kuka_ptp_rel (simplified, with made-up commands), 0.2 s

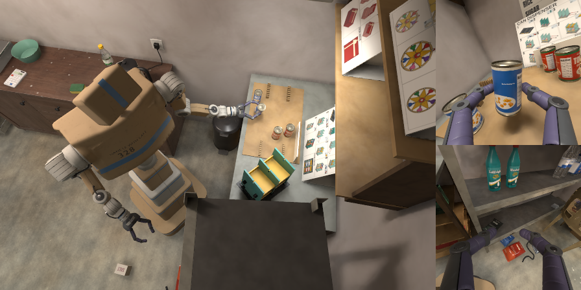R joints -34 -5 7 112 -14 -19 82, 334 -250 893, 85 11 -52, 17 -98 6, 40, tips 0 -29 146, 0 28 147. L joints -13 6 51 66 1 23 85, 235 719 915, 61 79 -6, 74 -59 -33, 45, tips 0 30 145, 0 -31 146. Torso joints 643. Base. Camera 719 -104 2306, -32 30 -90, 71 71 -1

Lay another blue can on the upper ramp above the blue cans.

R: GRIP(39.8)
L: PTP_REL {A1 -4.00, A2 0.94, A3 -3.10, A4 4.50, A5 -2.27, A6 -2.08, A7 -2.79}
L: GRIP(30.1)
